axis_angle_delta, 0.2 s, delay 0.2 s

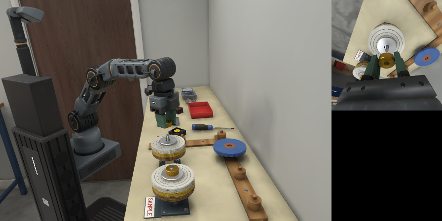R 16 -544 190, 0 0 -100, 99 -15 0, 37. Base. Camera -638 -1022 535, 76 55 -35, 56 -82 -8

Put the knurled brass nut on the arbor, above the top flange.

position: 0.0 0.0 -0.5; gripper: 2.9
base: 0.0 0.0 0.0
